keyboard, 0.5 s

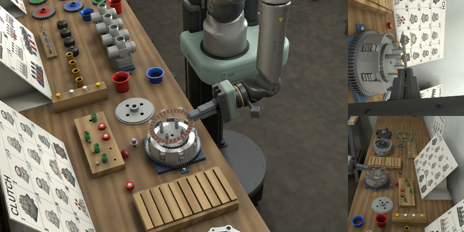R 10 915 978, -92 18 -35, -16 -98 -6, 2. Base. Camera 1024, -3 68 73, 100 5 0

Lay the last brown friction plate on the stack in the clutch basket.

> f26 z10
